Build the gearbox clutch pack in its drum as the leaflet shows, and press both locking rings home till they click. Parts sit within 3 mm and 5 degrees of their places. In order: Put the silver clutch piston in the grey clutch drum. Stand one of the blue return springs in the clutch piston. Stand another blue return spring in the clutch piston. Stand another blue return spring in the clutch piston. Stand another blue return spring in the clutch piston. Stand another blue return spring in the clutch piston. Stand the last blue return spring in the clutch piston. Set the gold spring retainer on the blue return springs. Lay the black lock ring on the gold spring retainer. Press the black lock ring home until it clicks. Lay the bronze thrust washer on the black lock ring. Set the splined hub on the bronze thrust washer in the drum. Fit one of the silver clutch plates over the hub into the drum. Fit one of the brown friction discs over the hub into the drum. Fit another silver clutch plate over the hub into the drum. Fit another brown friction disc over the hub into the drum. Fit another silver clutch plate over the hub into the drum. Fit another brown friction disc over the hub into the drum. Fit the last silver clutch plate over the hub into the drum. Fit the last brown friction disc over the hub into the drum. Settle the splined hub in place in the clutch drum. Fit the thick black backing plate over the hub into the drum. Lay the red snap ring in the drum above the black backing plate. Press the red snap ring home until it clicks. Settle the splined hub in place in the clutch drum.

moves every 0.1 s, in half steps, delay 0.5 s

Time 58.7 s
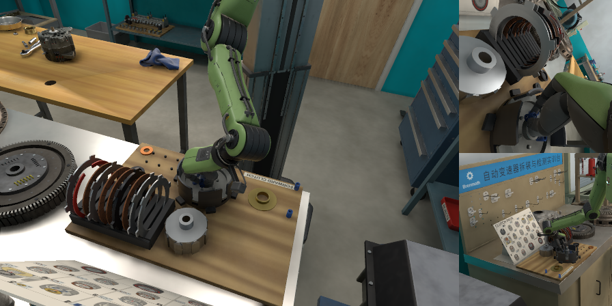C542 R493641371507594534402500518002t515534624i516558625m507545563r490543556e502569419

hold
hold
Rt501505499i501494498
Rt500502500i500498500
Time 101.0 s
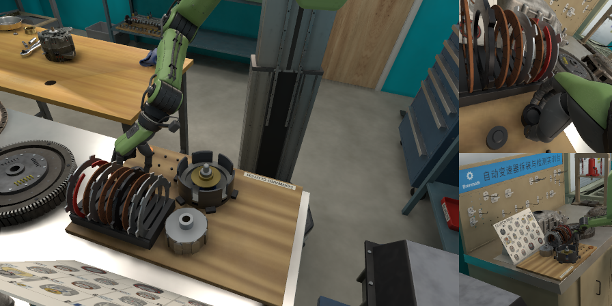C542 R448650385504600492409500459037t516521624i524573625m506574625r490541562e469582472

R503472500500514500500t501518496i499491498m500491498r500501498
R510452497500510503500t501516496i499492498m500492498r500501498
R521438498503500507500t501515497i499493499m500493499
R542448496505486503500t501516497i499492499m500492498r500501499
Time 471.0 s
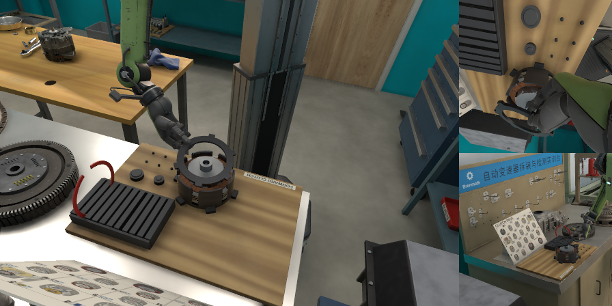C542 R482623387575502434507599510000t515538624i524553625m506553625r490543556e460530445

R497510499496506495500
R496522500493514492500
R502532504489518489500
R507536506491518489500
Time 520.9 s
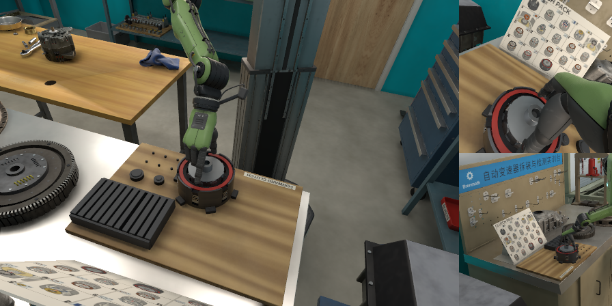C542 R495635379508600497469499405071t515488623i515604624m507543574r490540566e472560468

R490528501t504500500
Rt507498500m499500501
Rt511496500
R499500498500500500500t514497501i500497501m500500501
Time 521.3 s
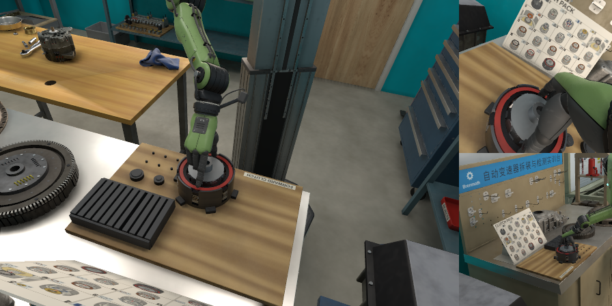C542 R496637379508600497471499404071t513488623i514604624m507543573r490540566e474562468

Rt510501501i499497501m500500503
Rt509502501i499495502
Ri499495502
Rt509504501i499495501
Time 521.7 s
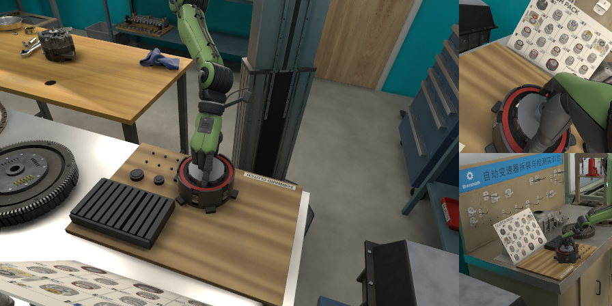C542 R499637380507600498473500404070t511489623i516606624m506544572r490540566e476563469

hold
Rt509504501i499494502m500500499
Rt508506501
R489496496499506498500t508508502i499495501
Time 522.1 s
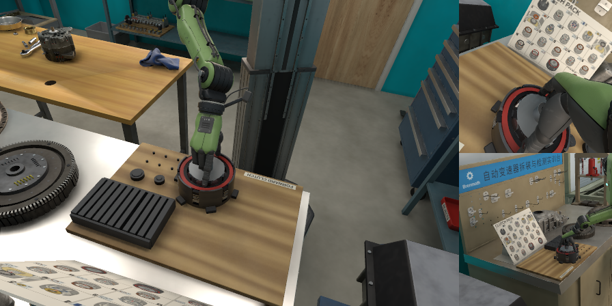C542 R499637380507600499474500403071t514488623i516605624m506543575r490540566e476563470

R479486494499510498500i498495501
R479468491499512498500
R486454493500512500500t499503501i499496501
R492450497500512500500t494498500i500501500
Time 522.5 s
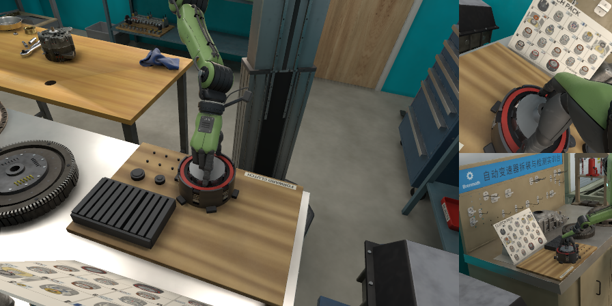C542 R499637380507600498474500403071t515487622i516603625m506544575r490540566e476563470

R497450500500510500500t493497500i501503500
R500464500500506500500i501503499
hold
R500498500i500503499
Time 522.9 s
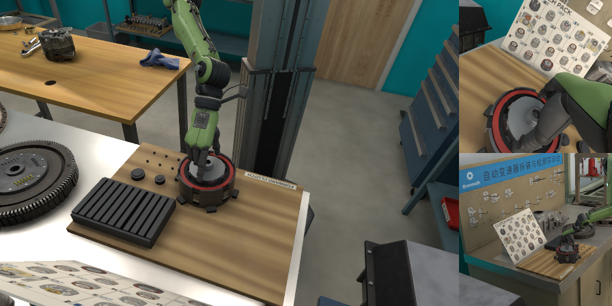C542 R496632379508600497469500405062t523494624i514599626m506543574r490540566e472560469

Ri500504499
Rt500499500i500505499
R503508500501492504500t500497499i500505498
R504518499502480512500
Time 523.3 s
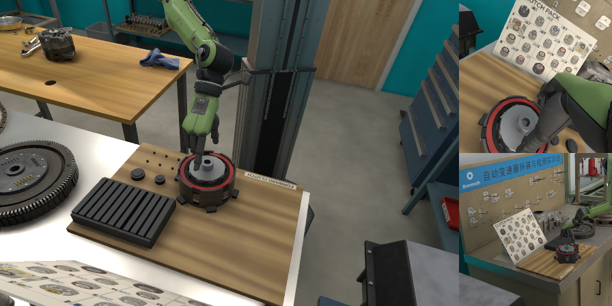C542 R495623379508600496463499407065t516491624i515599626m506543574r490540566e466555467

R506524498503472516500
R506526498503468519500
R506526500503468519500
R507524499503470516500
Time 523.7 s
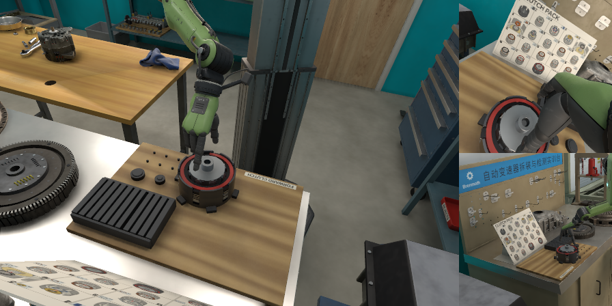C542 R495624379507600497464499407067t515491624i515601625m506543574r490540566e466555467

R507516499502480512500
hold
hold
hold
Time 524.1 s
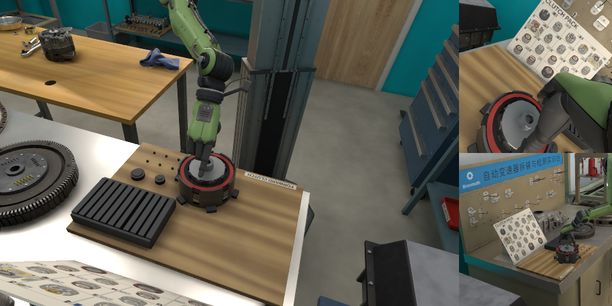C542 R496629379496600499484499401068t515488623i515600625m506543574r490540566e470558467

hold
hold
R500500500
hold
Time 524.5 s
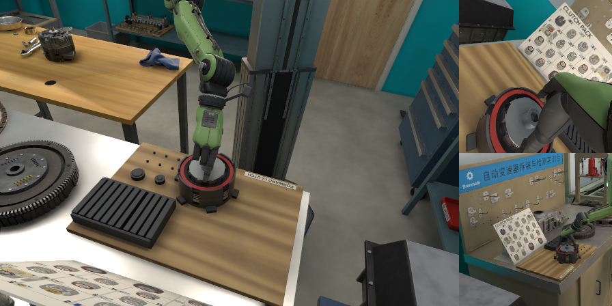C542 R497632379489599500496499400068t515488623i515600625m506543574r490540566e474561468

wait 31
R499508498499500498500
R499514498
R499516498499500498500
R500514500
R500512500499500498500
R500512500
hold
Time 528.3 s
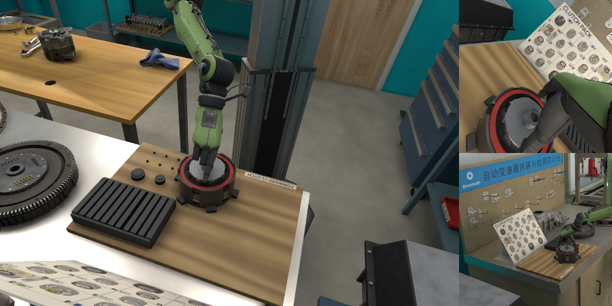C542 R496633379490599499496499400068t515488623i515600625m506543574r490540566e474561468

R502502499500500500500
hold
R500500500
hold
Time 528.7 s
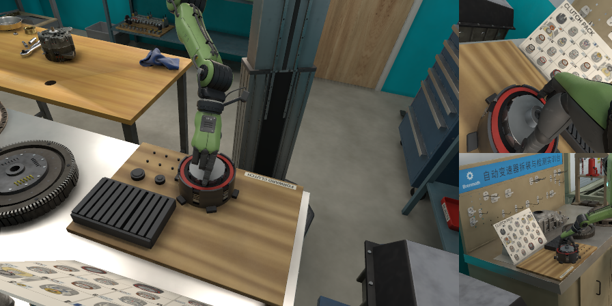C542 R496636379491600498496498400068t515488623i515600625m506543574r490540566e475562468

hold
hold
Rt500509501i500497500
Ri500497500
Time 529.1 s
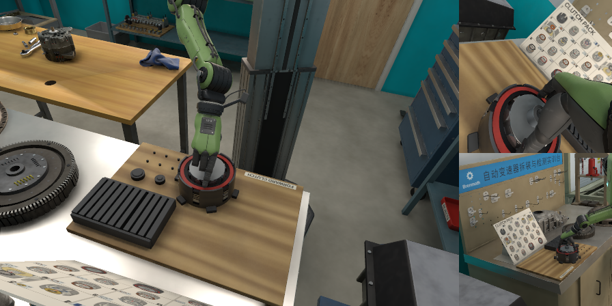C542 R496636379491600499496498400068t515488623i515600625m506543574r490540566e476563468

Rt500509501
Rt500510502i500499500
Rt501523503i501483502m500500498r500500498
Rt501538501i501467501m501500497r500500497
Rt502543500i502463500m501500497
Rt501544499i501465499m500500497r500500497
Rm500500497r500500497
Rt501545499i501467499m500500497
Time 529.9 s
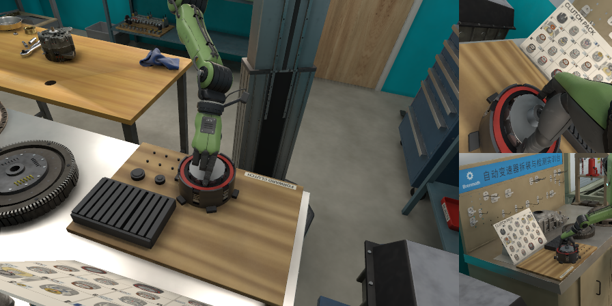C542 R497636379491600499496498400062t515493623i515597626m506543574r490540566e476563468

Ri502465499m500500497r500500497
hold
R499502498500498500500t502542499m500500497r500501497
R500502500500496503500
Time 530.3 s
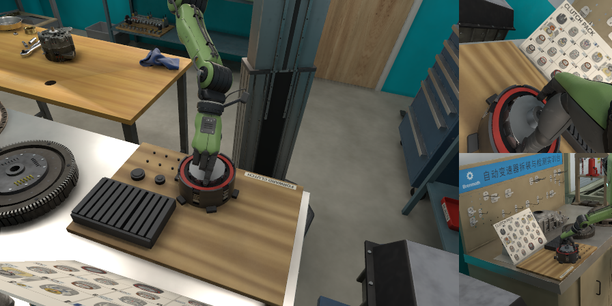C542 R497636378491600498496498400061t515493624i515593627m506544570r490540562e475562468

R500502500501492504500
R499502498500492506500m500501498r500501499
R500502497500490506500
R500502497500490506500
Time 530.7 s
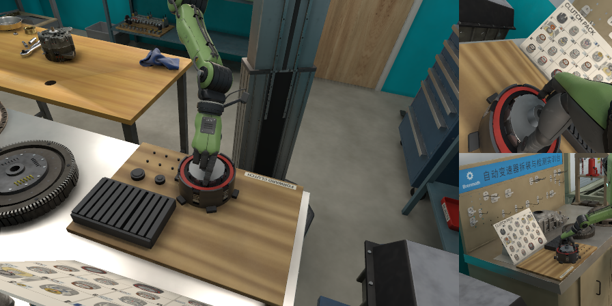C542 R497636379491600499496498400060t515495624i515595627m506544567r490540558e476563468

R499502498500490506500t502541499i502463499m500501499r500501499
R499502498500490506500
R500502500498490504500
R500502500498490504500
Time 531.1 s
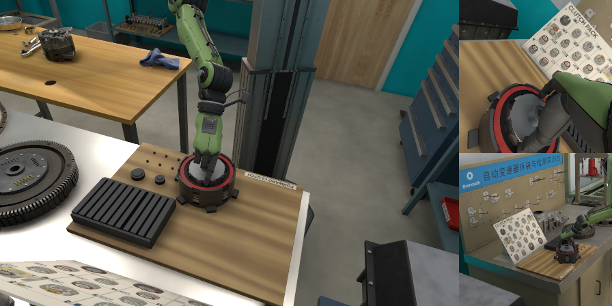C542 R497636379488599498501498400060t515495624i515595627m506544564r490542556e476563468

R500502500500490506500
R502502499500490506500
R502502499498490504500
R500502500498490504500
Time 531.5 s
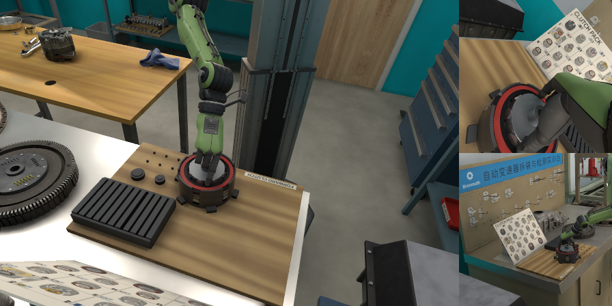C542 R497636379484599498507499400060t516495624i516595627m506545563r490543556e476563468

R500502500497488505500t498541499
R502502499497488505500
R502502499498492504500t495541499
hold
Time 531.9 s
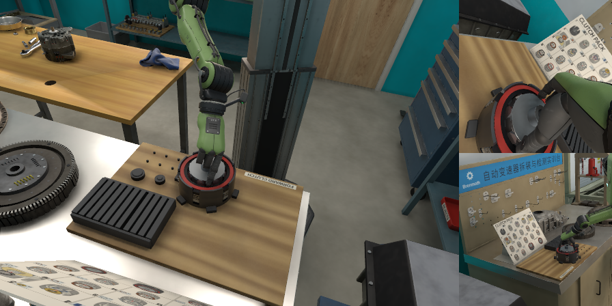C542 R497636379480598496514499401060t517495624i515595627m506545563r490543555e476563469

Rt493541499
hold
Rt492542499
R500502500498494501500
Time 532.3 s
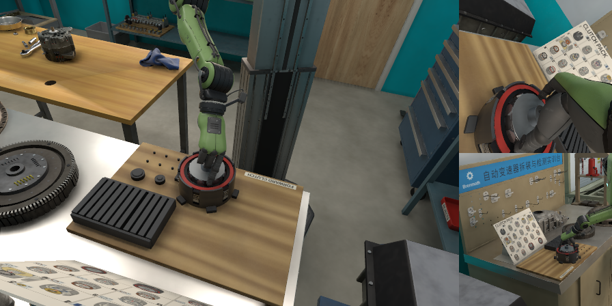C542 R497636379477597494520499402060t520495624i514594627m506545563r490543555e477563469

R500502500497490503500t490542498
R503502500495488504500
R503502500495488504500
R503502500495488504500
R503502500495486504500t489542498i505463499
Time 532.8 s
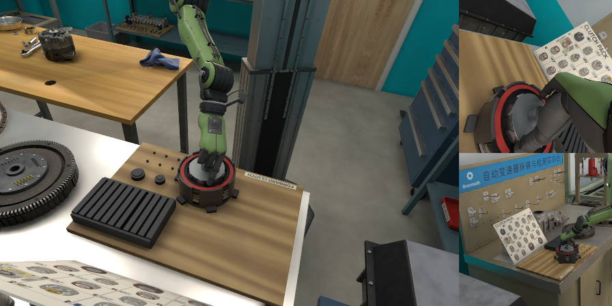C542 R497636379477597494520499402061t520494624i514594627m506545563r490543555e477563469

R503502500497488505500
hold
R503504500498494501500t486542498
hold
